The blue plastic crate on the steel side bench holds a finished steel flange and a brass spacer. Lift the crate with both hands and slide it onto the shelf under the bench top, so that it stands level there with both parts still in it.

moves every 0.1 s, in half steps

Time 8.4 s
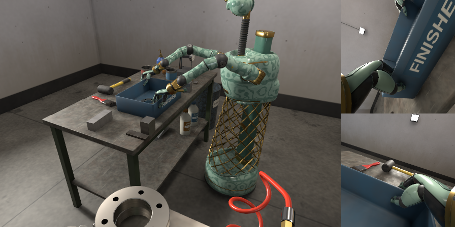C528 R455641618468585458414492550000t513532604i520544606m503545605e536590654 L484641536470593478585516449000t513468604i518456605m503456605e565577532

Rt505535478i495472484m500486492 Lt505465478i497524486
Rt505534479
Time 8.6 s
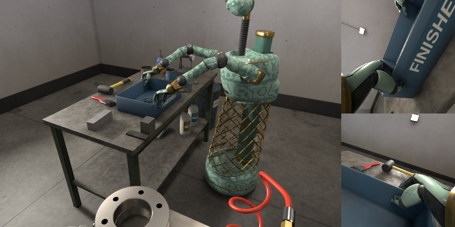C528 R455641618468585458414492550000t513533604i518544606m505545605e536590654 L484641535470593478585516449000t513467604i518456605m504456605e565577532

R506494498 L506494501
R506490498 L504490499
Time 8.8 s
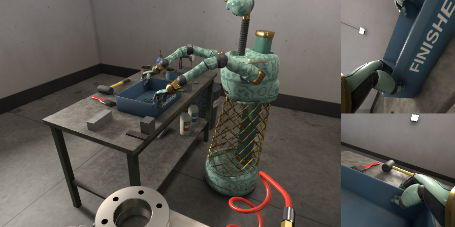C528 R455641618468585458414492550000t513533604i518544606m505544605e536590654 L484641535470593478585515449000t513467604i518456605m504456605e565577532

R506478498 L506480498
R509466498 L509466498
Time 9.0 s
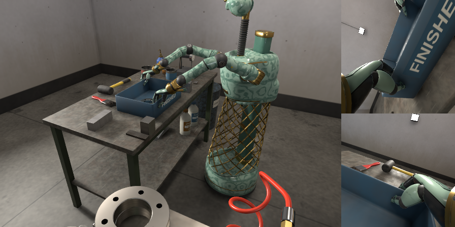C528 R455640618468585458414493550000t512533604i518543606m505544605e536589654 L484640535470593478585515449000t513467604i518456605m504456605e566576532

R515452496 L513452497
R521438494 L519440495
